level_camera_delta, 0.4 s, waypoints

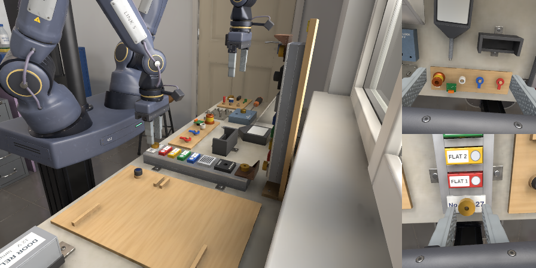R -133 322 705, 0 100 0, -38 0 -92, 33. L 126 146 876, 0 100 0, -43 0 -90, 110. Base. Camera 1149, 1 40 92, 100 -3 0

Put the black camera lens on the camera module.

R479479416500480499500 L500500500
